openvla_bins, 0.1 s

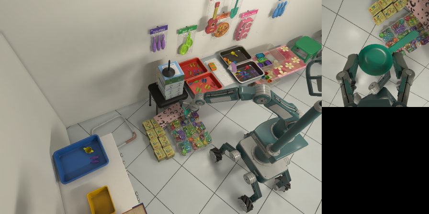R 186 44 1659, -33 47 82, 14 -83 54, 47. Base. Camera 2307, 2 -54 -84

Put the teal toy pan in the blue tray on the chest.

128 128 128 128 128 128 149 128 151 128
